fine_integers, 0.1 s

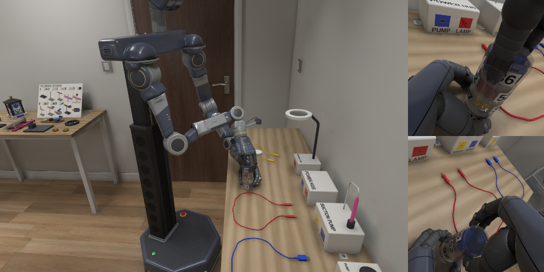R 465 -58 117, 1 1 -100, 66 -75 0, 43, tips 11 16 124, 24 73 125, 7 74 125, -10 42 56, -22 42 51. L 463 -55 21, 11 -81 -58, -99 -14 0, 43, tips 15 -17 124, 24 -74 125, 7 -75 125, -10 -43 56, -22 -42 51. Base. Camera 731 -1014 729, -41 81 -42, 90 43 -5
46543,-5763,11692,-29342,-11030,-181,4315,1079,1558,12405,2374,7304,12546,674,7442,12536,-1035,4233,5619,-2189,4154,5130,46309,-5456,2107,17799,-15486,9118,4288,1482,-1681,12421,2396,-7416,12509,705,-7521,12528,-1008,-4316,5572,-2202,-4181,5064,0,0,0

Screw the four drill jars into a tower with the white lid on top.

46558,-5750,11713,-30232,-8390,-49,2801,1808,3670,12102,2280,6429,12349,623,6428,12244,-1043,4292,5610,-2118,4067,5214,46378,-5324,1933,18106,-15239,9269,2828,1628,-4813,11575,2190,-5745,12100,612,-5932,12034,-1020,-4339,5560,-2147,-4139,5097,-7,-10,0
